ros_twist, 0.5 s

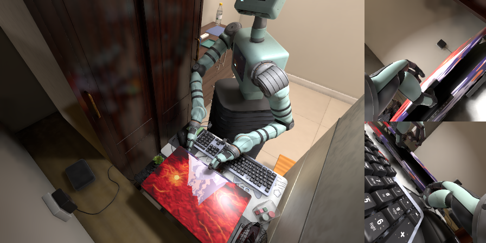R 391 308 18, 21 39 -90, 42 79 44, 0, tips 27 65 80, 23 95 101, 4 34 54. L 314 473 85, 59 40 -70, -58 -40 -71, 21, tips 15 -15 92, 14 -61 91, 5 -37 62. Camera 495 842 836, -8 -67 -74, -100 9 2

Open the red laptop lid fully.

right_twist: {linear: {x: 0.001, y: 0.001, z: 0.006}, angular: {x: 0.00, y: 0.00, z: 0.00}}
right_gripper: {position: 0.000}
right_thumb: {thumb_x: 0.000, thumb_y: 0.000, thumb_z: 0.000}
right_index: {index_x: 0.001, index_y: -0.003, index_z: 0.001}
right_middle: {middle_x: 0.000, middle_y: 0.000, middle_z: 0.000}
left_twist: {linear: {x: 0.001, y: 0.001, z: 0.009}, angular: {x: 0.00, y: 0.00, z: 0.00}}
left_gripper: {position: 0.003}
left_thumb: {thumb_x: 0.000, thumb_y: 0.000, thumb_z: 0.000}
left_index: {index_x: 0.000, index_y: 0.000, index_z: 0.000}
left_middle: {middle_x: 0.000, middle_y: 0.000, middle_z: 0.000}
